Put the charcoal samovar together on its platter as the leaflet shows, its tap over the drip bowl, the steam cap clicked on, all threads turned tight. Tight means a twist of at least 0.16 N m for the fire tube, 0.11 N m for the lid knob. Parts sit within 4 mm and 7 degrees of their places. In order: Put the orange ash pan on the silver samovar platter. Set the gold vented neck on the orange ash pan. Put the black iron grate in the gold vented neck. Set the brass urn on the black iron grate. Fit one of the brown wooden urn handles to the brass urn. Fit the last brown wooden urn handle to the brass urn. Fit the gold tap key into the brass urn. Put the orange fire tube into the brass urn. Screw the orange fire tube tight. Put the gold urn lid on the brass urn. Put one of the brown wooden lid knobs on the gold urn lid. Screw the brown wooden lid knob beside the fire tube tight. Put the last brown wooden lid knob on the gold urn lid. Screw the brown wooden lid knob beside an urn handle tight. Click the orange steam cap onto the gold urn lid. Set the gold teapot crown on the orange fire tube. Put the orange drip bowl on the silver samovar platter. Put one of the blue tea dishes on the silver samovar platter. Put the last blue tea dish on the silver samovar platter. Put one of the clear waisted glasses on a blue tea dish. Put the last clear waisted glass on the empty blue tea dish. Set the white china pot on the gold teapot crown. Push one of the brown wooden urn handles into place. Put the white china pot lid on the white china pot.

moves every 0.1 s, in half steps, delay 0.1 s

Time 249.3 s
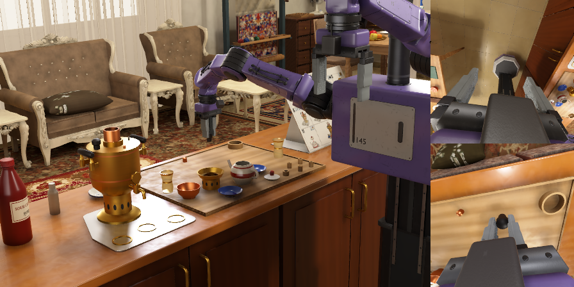C517 R486664818500600501570500571024e514583742 L560569555500600500431500572094e620558595

R477432383498450498500
R477434381498450498500
R477434381498450498500
R477432381498450500500e524452400
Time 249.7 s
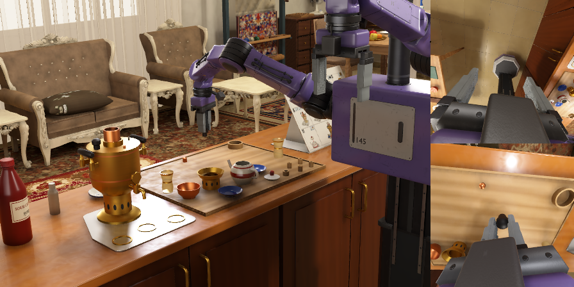C517 R483654800500600501549499587024e513573726 L560569555500600500431500572094e620557595

R477432381498450500500
R477432381498450500500
R475432382500450498500
R475432384500450498500
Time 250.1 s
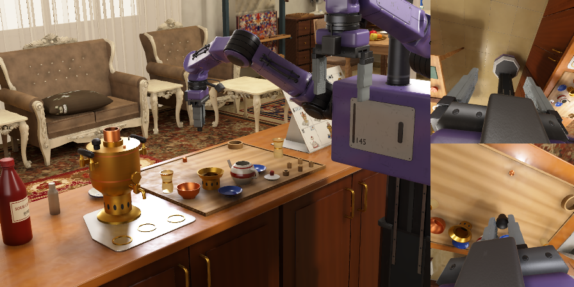C517 R479644782500600500525500597024e518566710 L560569555500600500431500572094e620558595

R475432384500450498500e544468422
R477434383498450500500e547470428
R477432383498450500500e549474432
R477432383498450500500e552474440
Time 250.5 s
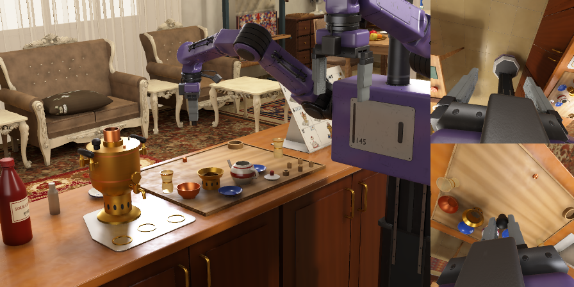C517 R475633764500600501499499600024e525560698 L560569555500600500431500572094e620558595

R475432384498450500500e550476448
R475434388500452500500
R478440393500454500500
R481448411500462498500
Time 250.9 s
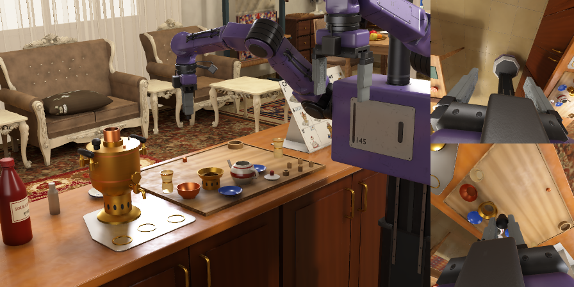C517 R472623746500600500472500596024e532557689 L560569555500600500431500572094e620557595

R487460429498470498500
R490470453498478500500
R494482468498486500500
hold
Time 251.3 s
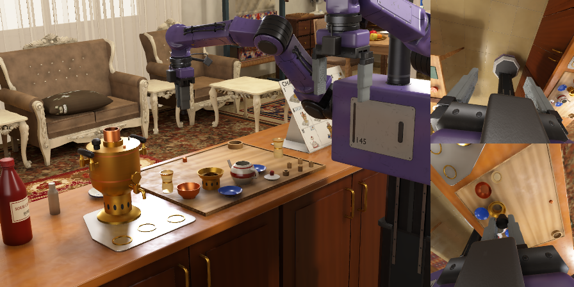C517 R469616733500600500455500589024e538554685 L560569555500600500431500572094e621557595

hold
R500498496
hold
hold
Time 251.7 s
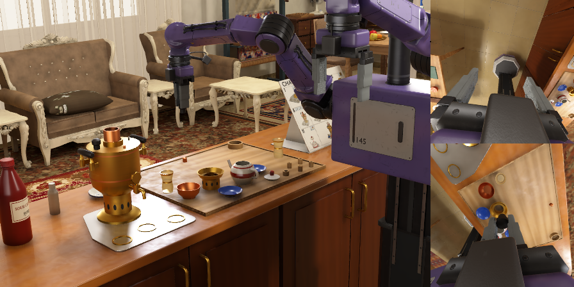C517 R469614731500600500452500588024e539554685 L560569555500600500431500572094e621557595

hold
B503500500
B513500499
B528500498
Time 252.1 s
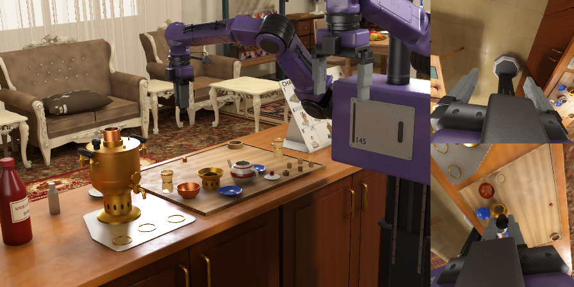C517 R468614731500600500452500588024e538554685 L560569555500600500431500572094e620557595

B543500498
B555500497
B562500497
B565500496
